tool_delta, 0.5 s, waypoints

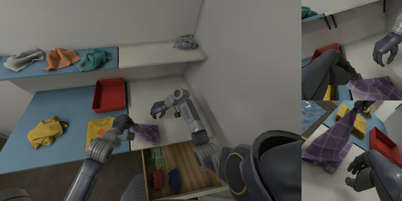R 45 661 375, 0 100 0, -100 0 -1, 14, tips 15 33 124, 21 61 125, 4 61 125, -12 62 121, -28 64 109. L -99 563 278, 38 87 30, 17 25 -95, 0, tips 11 -52 121, 20 -41 122, 3 -54 129, -13 -47 122, -28 -49 110. Base. Head -10 52. Camera 1491, 0 79 61, 100 0 0

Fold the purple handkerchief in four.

R512510506500500494501t500500500i500500500m500500500r500501500l500501500 L485504508499501499501t510470480i498514492m502520489r500499500l500500500 B500500500
